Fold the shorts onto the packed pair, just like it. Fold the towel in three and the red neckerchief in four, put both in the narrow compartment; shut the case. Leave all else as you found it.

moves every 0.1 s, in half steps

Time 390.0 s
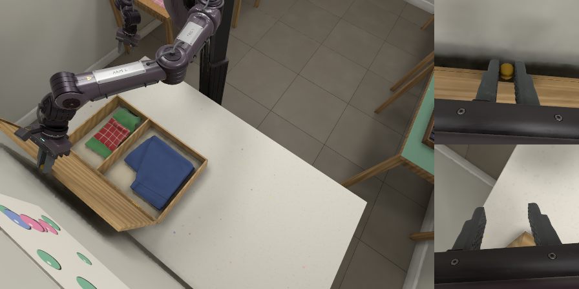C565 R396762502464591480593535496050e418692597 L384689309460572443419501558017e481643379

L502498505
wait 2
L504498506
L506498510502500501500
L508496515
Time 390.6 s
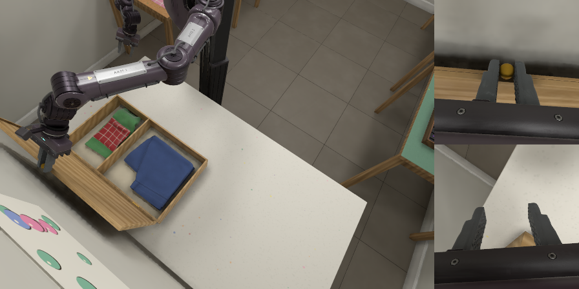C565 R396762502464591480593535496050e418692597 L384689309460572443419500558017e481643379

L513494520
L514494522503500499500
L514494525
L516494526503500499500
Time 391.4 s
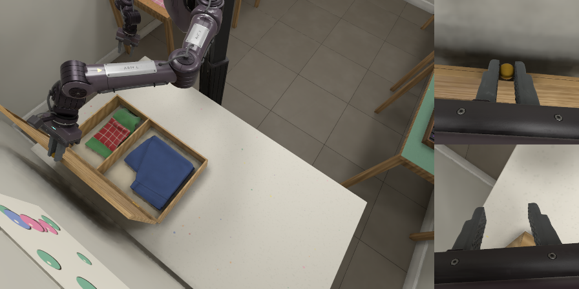C565 R396762502464591480593535496050e418692597 L391687318461574445418500558017e490643376

L516496526
L515496528503502499500
L514496527504502497500
L514498525
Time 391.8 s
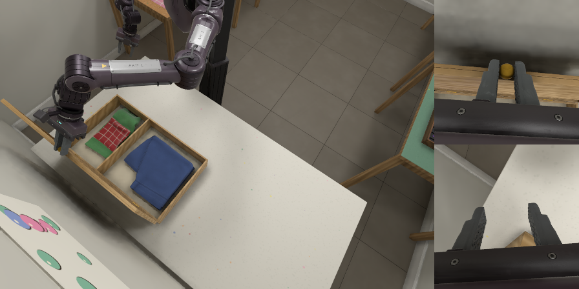C565 R396762502464591480593535496050e418692597 L394687323462575447419500558017e493643376

L514498525503500499500
L514498527
L514498525503500499500
L511498523
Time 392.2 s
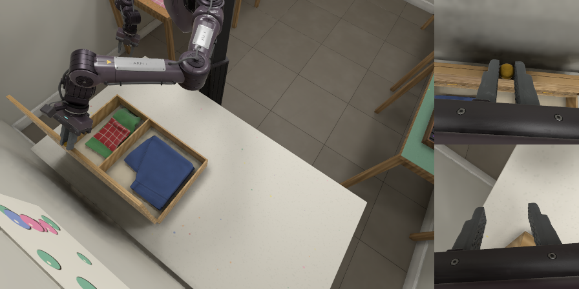C565 R396762502464591480593535496050e418692597 L398687328462576447418500558017e496643375

L510498521
L507498517501502498500
L503498513
L500498509
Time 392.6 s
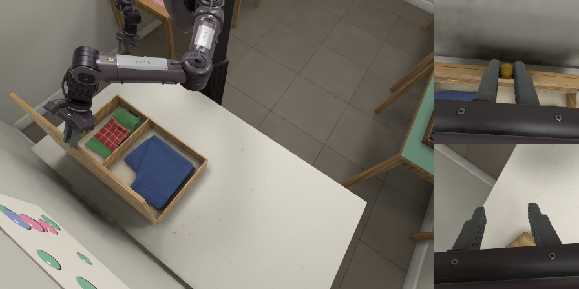C565 R396762502464591480593535496050e418692597 L399687330463577448418500558017e498643375

hold
hold
L500498509
L503498513
L507498517503502499500
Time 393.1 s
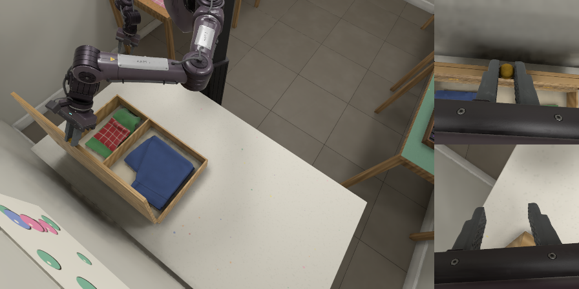C565 R396762502464591480593535496050e418692597 L400687331463577448419500558017e499643375

L509498522
L514500527
L514500529
L516500530503500499500e509494500
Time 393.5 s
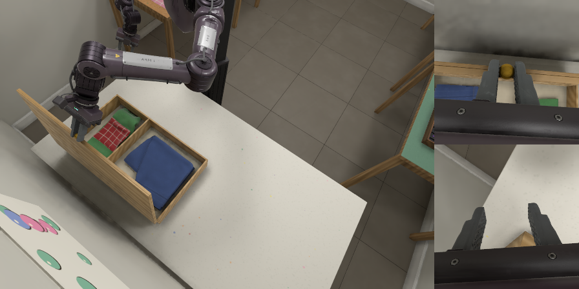C565 R396762502464591480593535496050e418692597 L404687336463578449419500558017e502644374

L516500530
L514502529503502499500
L514502529503502499500
L516502530
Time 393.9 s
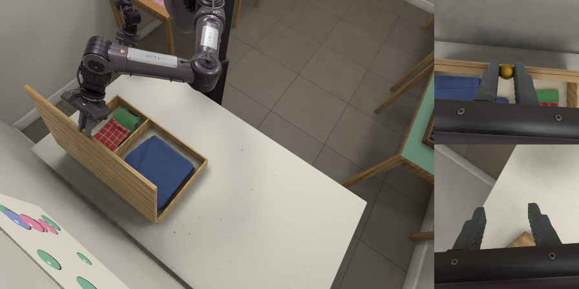C565 R396762502464591480593535496050e418692597 L407688341464579450419500558017e505643374

L516502530503500499500e509494500
L514502529e506484501
L514502529e511484501
L515504532501502498500e511492501
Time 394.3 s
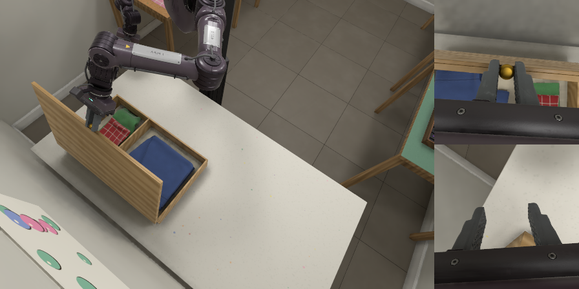C565 R396762502464591480593535496050e418692597 L412690347465580451419500558017e508641374

L514504529e511494501
L514504529e513490502
L514504529502500501500e513490502
L514506529
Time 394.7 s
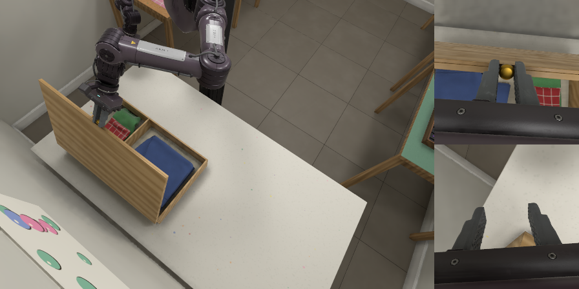C565 R396762502464591480593535496050e418692597 L415692352465580451419500558017e511640374

L514506529
L514506529
L513506529e506494501
L513506529e508490502
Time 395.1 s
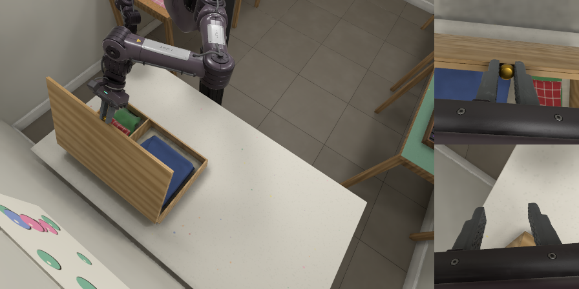C565 R396762502464591480593535496050e418692597 L420695358465580452419500558017e514640375

L513508529e506496501
L513508529
L513508529
L513508529
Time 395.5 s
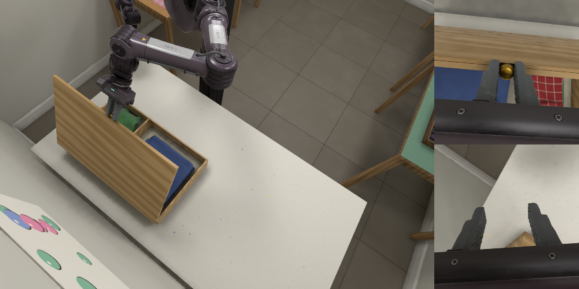C565 R396762502464591480593535496050e418691597 L423698363465580452419500558017e516640375

L513508529
L513510529
L513510529500502500500
L511510528
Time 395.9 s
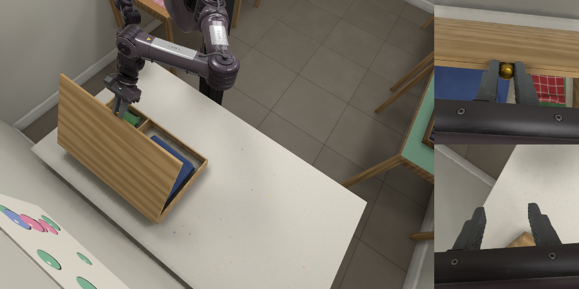C565 R396762502464591480593535496050e418691597 L427701368466581452419500558017e518641375

L511510528
L511512528502500501500
L511512528
L511512528
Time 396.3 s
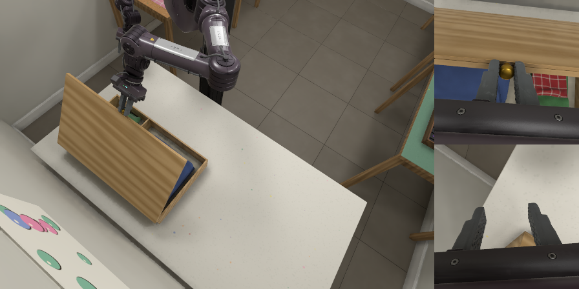C565 R396762502464591480593535496050e418691597 L430705372466581452419500558017e519642375

L511512528
L511512528
L509512527
L508510524
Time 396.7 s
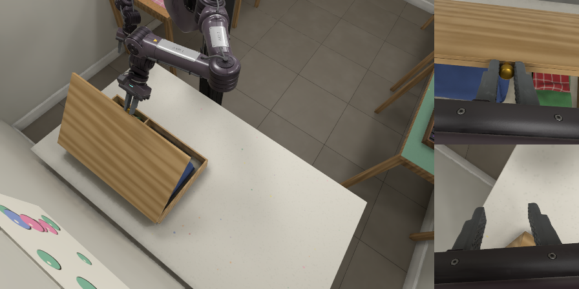C565 R396762502464591480593535496050e418691597 L434709377466581452418500558017e520643375

L506508523
L503504517
L500500513
hold
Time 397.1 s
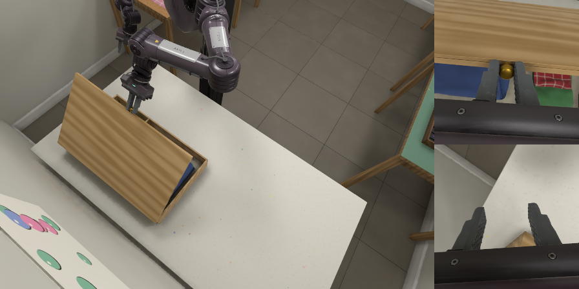C565 R396762502464591480593535496050e418691597 L435711379466581452418500558017e520644375

hold
hold
L497496510
L498498513499502502500
L502502514
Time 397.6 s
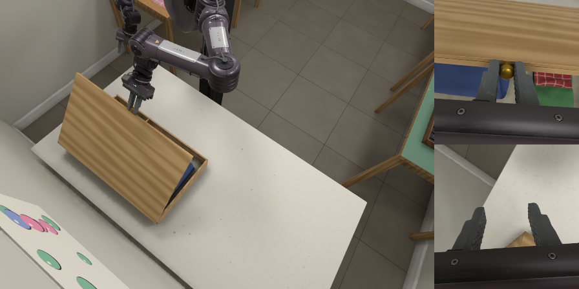C565 R396762502464591480593535496050e418691597 L435712379466581452419500558017e520644375

L504508520498502504500
L507512521
L506514523
L508516524
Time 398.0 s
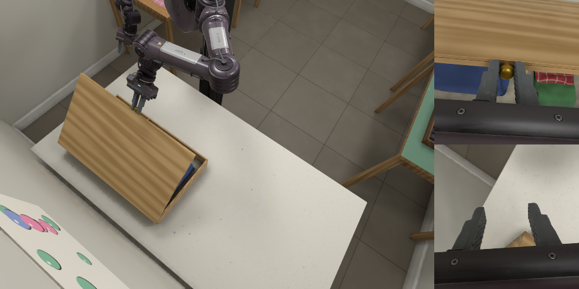C565 R396762502464591480593535496050e418691597 L438716383465580452419500558017e520645375

L508516524
L507516521499502502500
L507516521
L507516521
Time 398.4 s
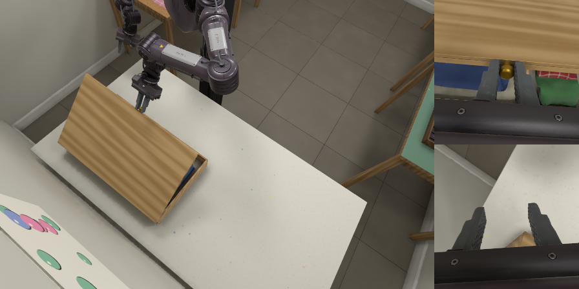C565 R396762502464591480593535496050e418692597 L440721386465580451419500559017e520647375

L507518521499500502500e487502498
L507518521e486500497
L505518521e487502500
L505518521
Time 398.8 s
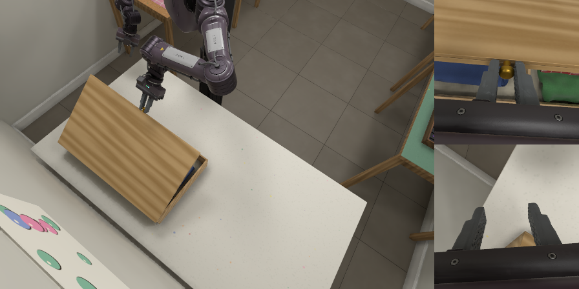C565 R396762502464591480593535496050e418692597 L443727390465580451419500558017e518647375

L505520521
L505520521499502502500
L505520518
L505520518499500502500
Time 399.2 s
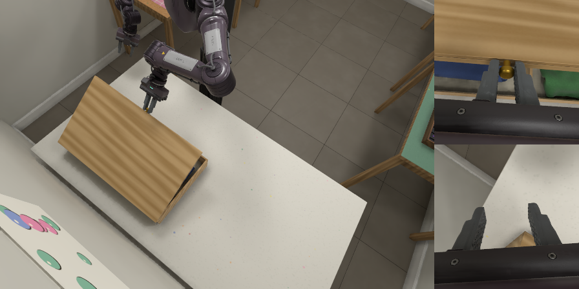C565 R396762502464591480593535496050e418692596 L445732393464579451419500559017e516649374

L503520517
L505522518
L503520517
L503520517
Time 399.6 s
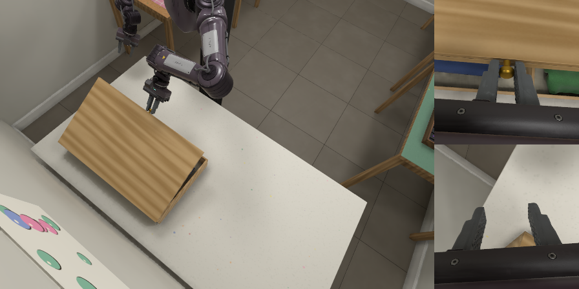C565 R396762502464591480593535496050e418692596 L447738395465579450419500558017e514652374

L504522515498500504500
L504522515
L502522514
L502522514
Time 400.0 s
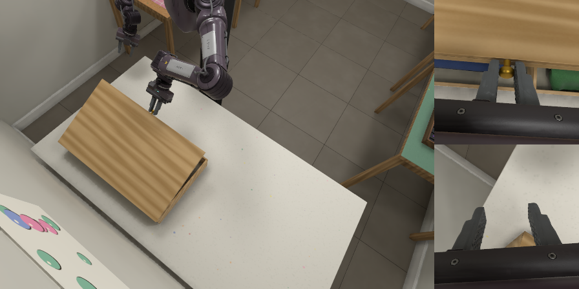C565 R396762502464591480593535496050e418692596 L449744398464578450419500558017e514654374

L502522514
L503524513
L503524513499502502500
L501522512
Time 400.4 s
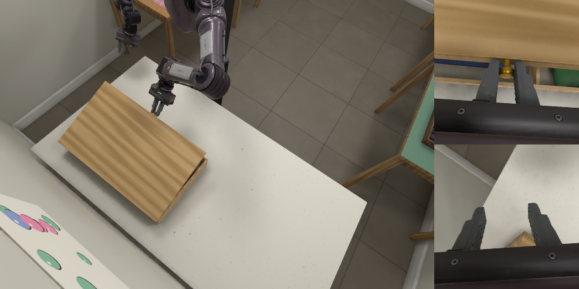C565 R396762502464591480593535496050e418692596 L450750400463578449419500559017e511653374

L501522512
L502524510
L502524510499500502500
L502524510
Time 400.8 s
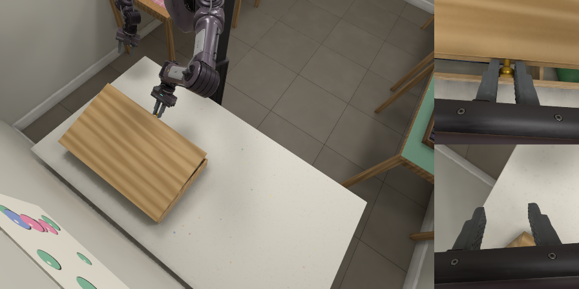C565 R396762502464591480593535496050e418692596 L451756401463578449419500559017e503652374

L502526510
L500524509e479510503
L500524509e518522500
L500524509e540534500
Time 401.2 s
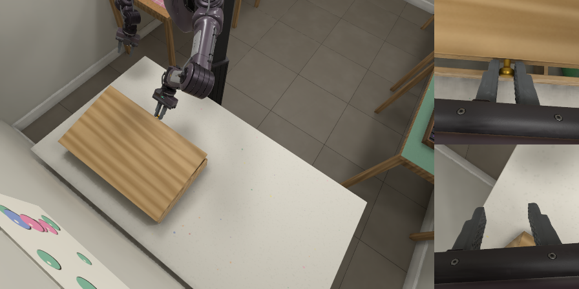C565 R396762502464591480593535496050e418692596 L452763403463578449419500559017e500655375

L502522505499500502500e526532502
L503522504e507528504
R499500502 L503526504499500502500e497526505
L503526504e490526506
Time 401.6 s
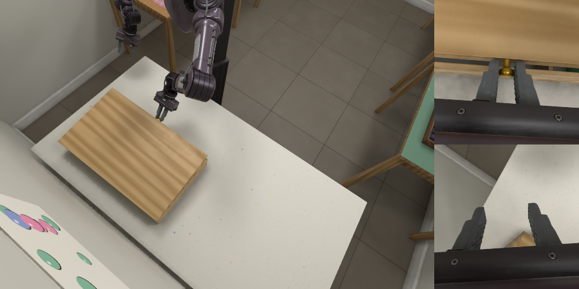C565 R396762502464591480593535496050e418692596 L452769404462577449419500559017e501662376

L501522503
L501514503
L499508502e499508502
Le504508502
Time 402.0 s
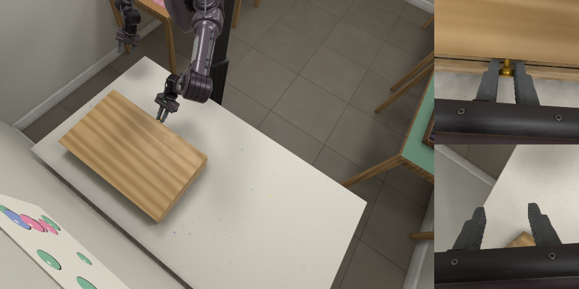C565 R396762502464591480593535496050e418692596 L452772404462577449419500559017e499665377

L500500500
L500498500
hold
hold
L500500500
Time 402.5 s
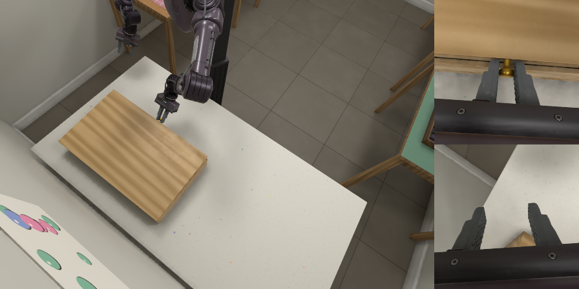C565 R396762502464591480593535496050e418692596 L452773404462577449419500559017e500666377

L502504501
L502508501500498500500
L502510501
L502510501501500498500
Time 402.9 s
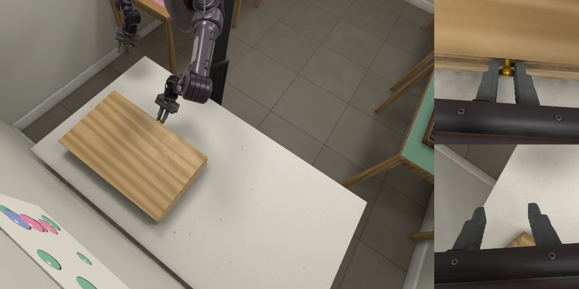C565 R396762502464591480593535496050e418692596 L452775404463577449419500558017e499667377

L502508501
L502508501
L502510501502500501500e515510501
L502510501503500499500
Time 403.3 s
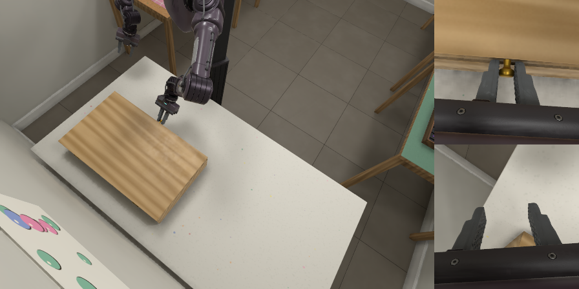C565 R396762502464591480593535496050e418692596 L453777404463578449419500559017e501669378

L502508501
L502506501e510510503
L502504501e514510503
L500502500
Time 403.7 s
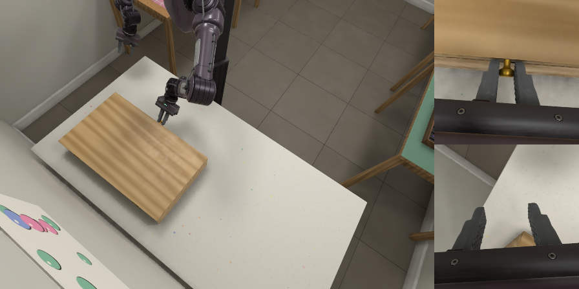C565 R396762502465591480593535496050e418692596 L453779404464579450419500559017e503672378

hold
L500500500e515506501
L500502500
L500502500500500500500
